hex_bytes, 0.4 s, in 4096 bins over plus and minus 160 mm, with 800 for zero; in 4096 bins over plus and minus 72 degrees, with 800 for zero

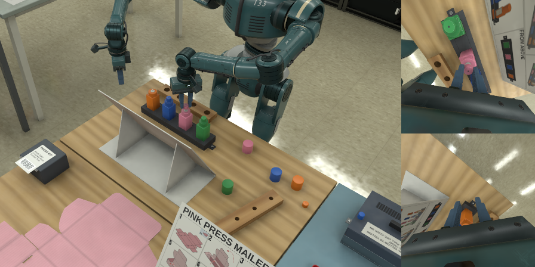R -273 1038 1360, 1 100 -1, -19 1 98, 33. L -13 1058 1238, 0 100 -1, -96 0 -26, 20. Base. Camera 2050, 3 70 71, 100 -4 0

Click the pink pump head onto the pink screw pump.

800800800800800800B368038038CD800800800FFF800800800
